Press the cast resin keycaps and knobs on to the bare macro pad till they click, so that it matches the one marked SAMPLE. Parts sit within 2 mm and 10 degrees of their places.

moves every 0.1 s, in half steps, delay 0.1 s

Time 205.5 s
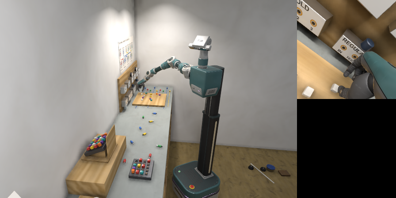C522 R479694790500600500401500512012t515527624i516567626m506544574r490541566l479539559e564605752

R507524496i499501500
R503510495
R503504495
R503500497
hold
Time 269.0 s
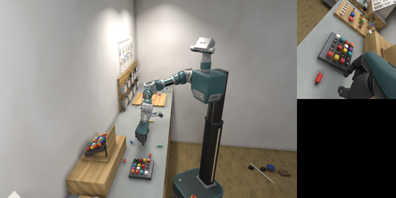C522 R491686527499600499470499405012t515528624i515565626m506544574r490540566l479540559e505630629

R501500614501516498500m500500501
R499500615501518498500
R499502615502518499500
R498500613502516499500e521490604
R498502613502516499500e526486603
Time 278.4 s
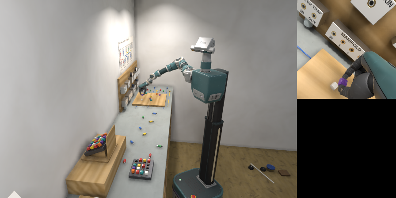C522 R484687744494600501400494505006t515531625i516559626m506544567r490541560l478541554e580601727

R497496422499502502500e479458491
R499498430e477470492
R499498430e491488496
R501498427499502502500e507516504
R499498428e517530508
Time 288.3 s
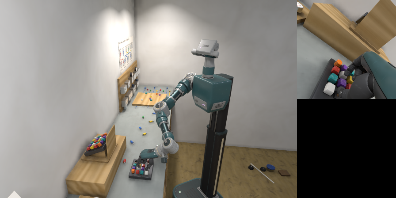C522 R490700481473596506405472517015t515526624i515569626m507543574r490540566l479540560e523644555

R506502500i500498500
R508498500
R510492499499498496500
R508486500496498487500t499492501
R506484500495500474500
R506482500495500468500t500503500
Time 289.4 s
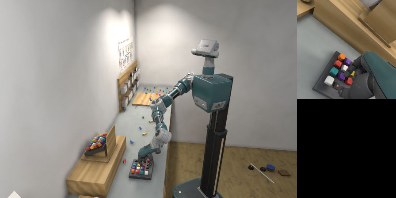C522 R494696480507600499401507515012t515527625i515566625m507543574r490540566l479539560e517640560

Rt500500499
hold
R502504501
R502510499500502500500
R502514499
R502512499
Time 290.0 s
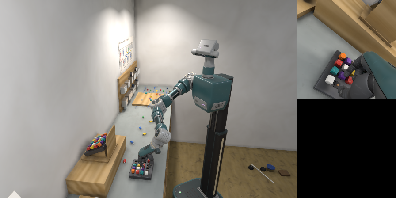C522 R495697480507600499402507516012t515528624i515566625m507543574r490540566l479539560e517640560

R504510501
hold
R502500501
R502488501e494486500
R502484501e492482500
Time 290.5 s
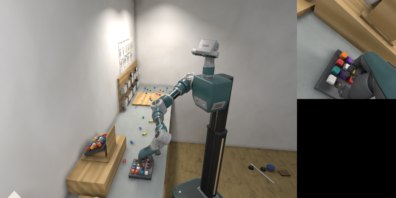C522 R495698480507600499402507516012t515528624i515566625m507543574r490540566l479539560e518641560

R502486501e494488500
hold
hold
hold
R502490499t500497500i500503500
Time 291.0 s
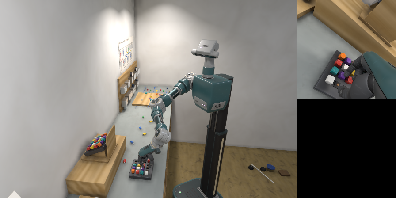C522 R495696480507600499402507516012t515528624i515566625m507543574r490540566l479539560e516638560

R501480504
R500468523e475474522
R499464550500502500500e458466545
R497466580
R497474601500504500500
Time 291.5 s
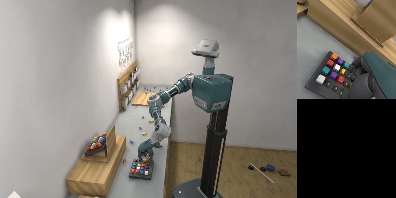C522 R494689486507600499402507517016t515525624i515569625m507543575r490540566l479539560e511634564

R494484614
R495490616500504500500e464502603
R494496614502504501500e471496604
R494498614502504501500
R494500614502504499500
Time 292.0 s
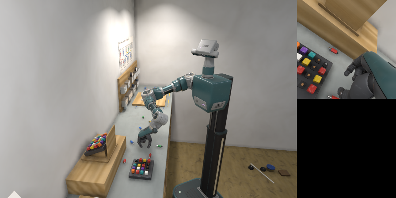C522 R492686515505600498402506520016t515525624i515569625m507543575r490540566l479539560e501634590

R492500612502504499500
R492500612e499490610
R494500612502504499500e506486610
R493500610e514484610
R493500610500504500500e523484612
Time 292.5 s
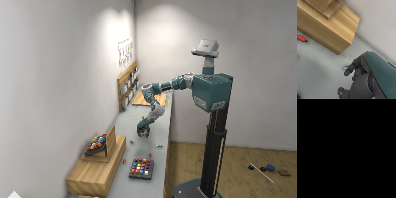C522 R490686545505600498403506523016t515525624i515569625m507543575r490540566l479539560e500633619

R491500610501504502500e532482614
R492500612502504501500e539476612
R491500610502504499500e547470609
R493500610500504500500e557470609
R493500610501504502500e569476605
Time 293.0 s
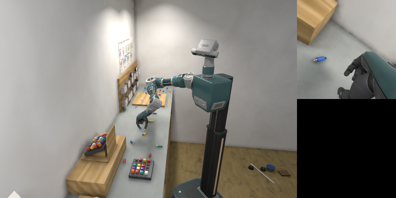C522 R487686575505600498404505527016t515525624i515569625m507543575r490540566l479539560e509627648

R491498610e575468599
R491500610502504499500e577458589
R493500610
R493500610500504500500
R494498612501504502500
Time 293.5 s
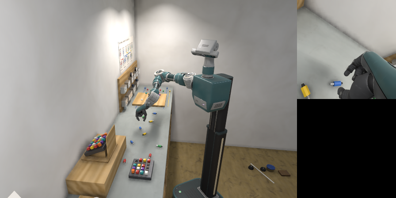C522 R485686604504600499405504529016t515525624i515569625m507543575r490540566l479539560e528618673

R494500612501504502500
R494500612501504502500
R494500612
R496500611501504502500
R496500611501504502500e570462520
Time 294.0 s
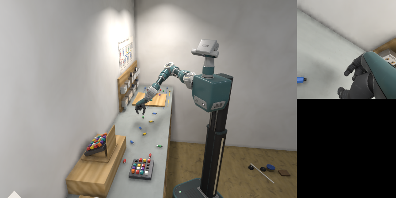C522 R483687634503600499405503533016t515525624i515569625m507543575r490540566l479539560e550605686

R496500611500504500500e564470515
R496498611500504500500
R498498611501504502500
R499500610501504502500
R499500610501504502500
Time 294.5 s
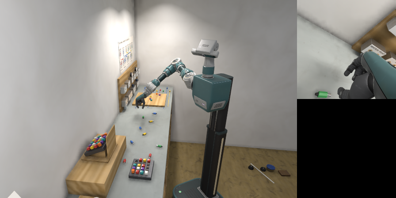C522 R481687664502600499407502536016t515525624i515569625m507543575r490540566l479539560e566597689

R499500610502504499500
R499500610502504499500
R499500610501504502500
R502500612501504502500e499490498
R506500610
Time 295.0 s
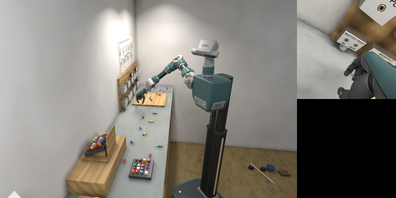C522 R481687693502600499408502539016t515525624i515569625m507543575r490540566l479539560e571590689

R506500610500504500500
R506502610501504502500
R505504609501504502500e493538506
R507508608502504501500e503564512
R508512604e498572509
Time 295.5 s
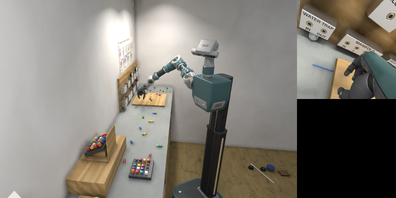C522 R482688723501600499409501542016t515525624i515569625m507543575r490540566l479539560e568591689

R508518589501502502500
R507520569
R503518541
R501514518
R503508503502502499500
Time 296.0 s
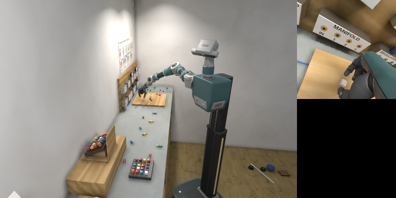C522 R484693743500600499410500544016t515525624i515569625m507543575r490540566l479539560e566606690

hold
hold
hold
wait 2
R502496491
R503494489
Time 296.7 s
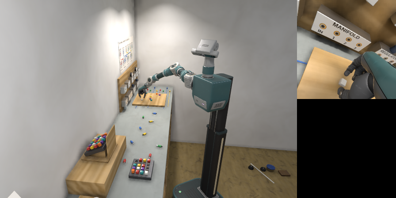C522 R484694743500600499410500545016t515525624i515569625m507543575r490540566l479539560e565607690

hold
R503496495
hold
hold
B499498500
B495493500
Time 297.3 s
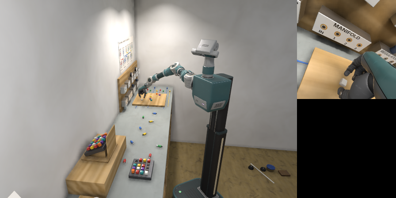C522 R484693743500600499410500545016t515525624i515569625m507543575r490540566l479539560e566606690

B491485500
B486478500
B483472500
B479467500
B477462501
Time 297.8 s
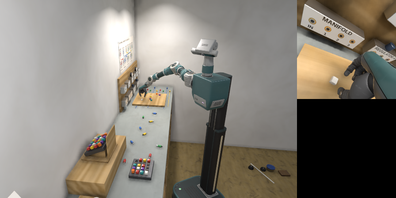C522 R485694752500600499410500545016t515525624i515569626m507543575r490540566l479539560e567607700

B475460501
B474458500
B474459500
B475460500
B477463500
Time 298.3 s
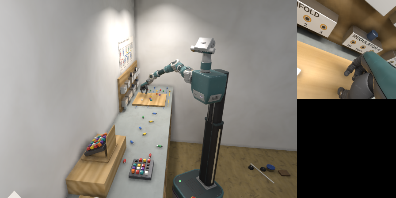C522 R489694777500600499410500545016t515525624i515569625m507543575r490540566l479539560e570607724

B479466500
B482471501
B486478501
B490485500
B495492500
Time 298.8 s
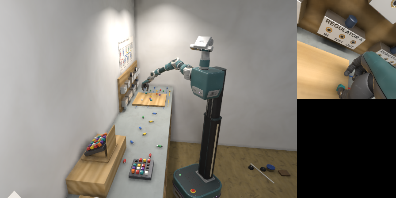C522 R492694796500600499410500544016t515525624i515569625m507543575r490540566l479539560e573606743

hold
hold
hold
hold
hold
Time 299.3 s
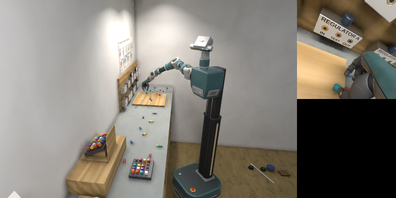C522 R492693798500600499410500544016t515525624i515569625m507543575r490540566l479539560e574606746

hold
hold
hold
R511520495500506500500
R518542497500512500500
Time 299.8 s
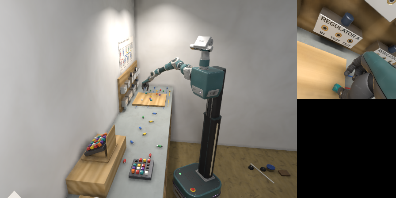C522 R492694798500600499411500545016t515525624i515569626m507543575r490540566l479539560e574606746

R514542498500510500500
R505524496
R503510495
R502504493
hold
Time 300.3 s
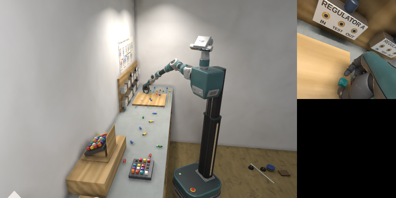C522 R494702798500600499413500549016t515525624i515569625m507543575r490540566l479539560e571609745

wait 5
R504496493
hold
hold
hold
Rt500505500i500494500
hold
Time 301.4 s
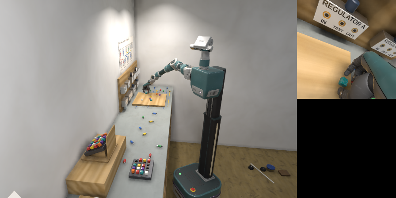C522 R494702798500600499413500549017t515525624i515569626m507543575r490540566l479539560e571609745

Ri500494500
Rt501504501i501493500
Ri501493500
Rt500504500i501492499
Ri501497499
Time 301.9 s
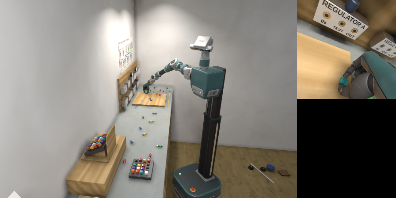C522 R494702798500600499413500549007t515531625i515562626m507543574r490540566l479539560e571609745

Rt500508497i501491497m500500499r500500499
Rt501514496i502485495m500500497r500500497l501501498
Rt502519494i503480493
R500494494t502518494m500500497r500500497l501500497
R500486494i503482493m500500497r500500497l500500497
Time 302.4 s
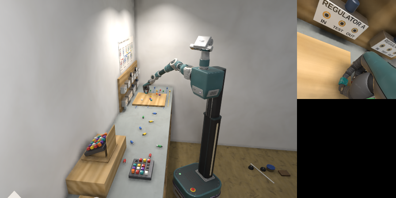C522 R494702798500600499413500549004t515532624i516560626m507544572r490540564l479539558e571609745

R503476495m500500497r500500497
R505466496m500500497r500500497l500500498
R503466495m500500497r500500497l500501498
hold
Rm500500497r500501497l500501498
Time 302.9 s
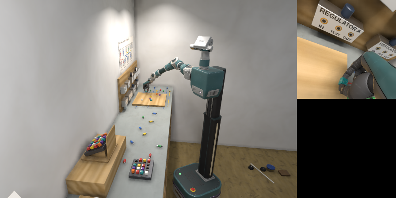C522 R494697798500600499413500549004t515532624i516559626m507544568r490540560l479540554e573606746

hold
Rm500500497l500501498
Rm500501498r499501499
R502494493
R503480482500498500500
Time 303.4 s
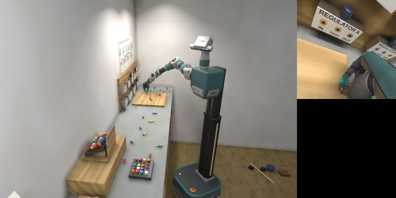C522 R494696798500600499413500549004t515532624i516559626m507545564r490541557l478541551e573606746

R505466467500492500500m500500499r500502499
R507460436500486500500
R507462407500482500500
R506470388500478500500
R505478382500478500500
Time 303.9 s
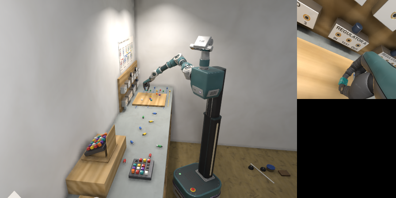C522 R495688784500600500408500539004t515532624i516559626m507545563r490543556l478541551e580597746

R504488381500478500500
R505494382500478500500e477446484
R505498391498480501500e473458485
R505500399498482501500e499488496
R505500397498482501500e519516507
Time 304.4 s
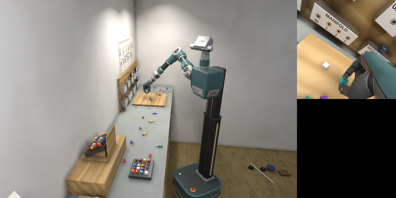C522 R496686755500600500402500521004t515532624i516559626m507545563r490543556l478541551e578581742

R504498387498480501500e522528511
R507500382500478500500e513526509
R506500380500476500500e507530509
R506500380500476500500e498526507
R504498381500478500500
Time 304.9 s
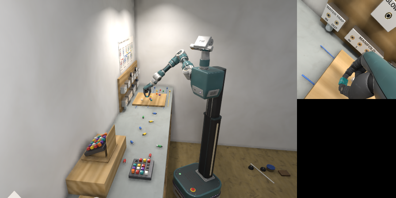C522 R496686726500600500400500502004t515532624i516559626m507545563r490543556l478541551e584587744

R504500381500478500500
R505500382500476500500t503518494
R507498382498476501500
R505498382498478501500
R505498382500478500500
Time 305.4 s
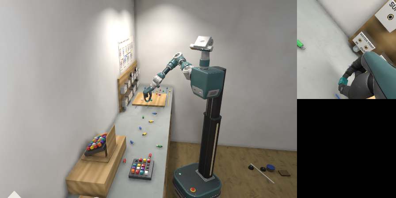C522 R497686696500600499402500481004t516532624i516559626m507545563r490543556l478541551e578594745

R505500382500478500500
R507498382500476500500
R507498382500478500500
R505498382500478500500
R505498384498478501500
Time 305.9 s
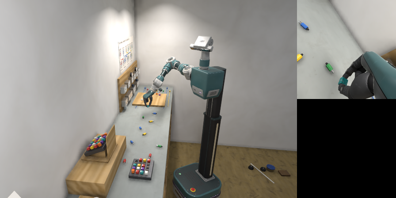C522 R498686665500600500408500462004t516532624i516559626m507545563r490543556l478541551e560604742

R507498384498476501500
R507498384501476502500
R507498382501478502500e414544439
R507498382501478502500
R505498384500478500500
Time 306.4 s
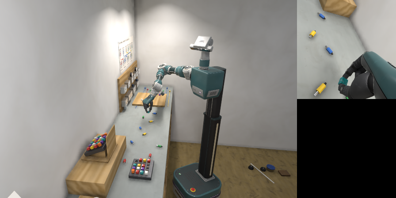C522 R499686635500600500417500444004t516532624i516559626m507545563r490543556l478541551e538617730

R507498384500478500500
R507498384498478501500
R507498384498478501500e440522411
R507498384501478502500
R507498384501476502500
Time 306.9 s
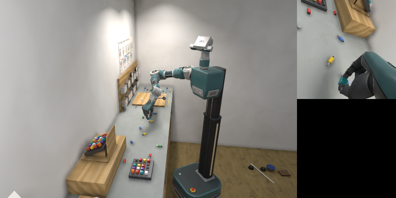C522 R499685604500600499430500428004t516532624i516559626m507545563r490543556l478541551e519626707

R507498384500476500500
R505496384498478501500
R507498384498478501500e472504400
R507500384499478502500
R507498384499478502500
